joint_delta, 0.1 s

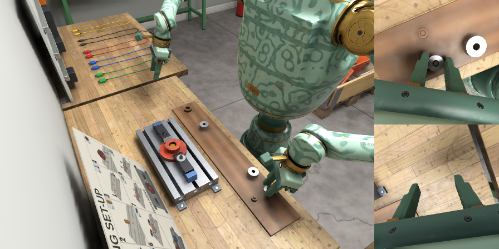R joints 53 71 -65 129 84 -97 -80, 392 -320 128, 30 -7 -95, -22 -98 0, 59. L joints 12 75 -48 132 62 -67 -138, 305 287 33, 26 -18 -95, -57 -82 0, 26. Torso joints 424. Base. Camera 694 545 688, -33 -65 -69, -88 48 -3

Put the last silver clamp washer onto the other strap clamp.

L510513506517519489508474 B500500500
